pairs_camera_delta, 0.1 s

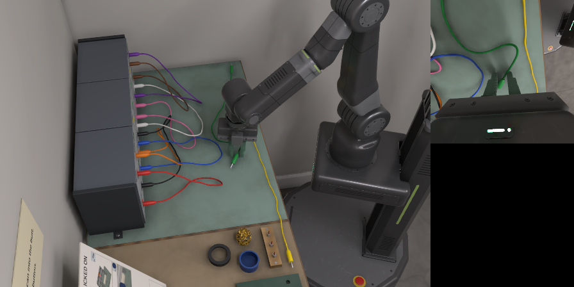R 64 25 1427, 1 68 74, 100 5 -6, 21. Base. Camera 1130, -1 -64 -77

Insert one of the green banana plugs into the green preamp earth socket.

position x=-2 y=+3 z=-3 rotation rx=+5.6 ry=+3.9 rz=+4.1
